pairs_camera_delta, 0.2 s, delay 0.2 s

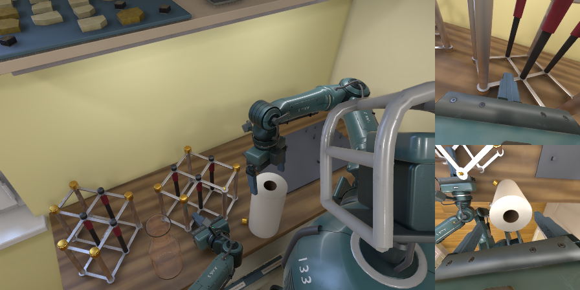R 142 94 864, 13 80 58, 72 -48 50, 110. L -73 241 1027, -54 -33 77, 82 -40 41, 0. Base. Camera 906, -1 -73 -69

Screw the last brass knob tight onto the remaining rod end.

R: position x=+10 y=+4 z=+3 rotation rx=-1.0 ry=-5.1 rz=-5.9 | L: position x=-1 y=+8 z=+4 rotation rx=-1.3 ry=+0.5 rz=-0.7
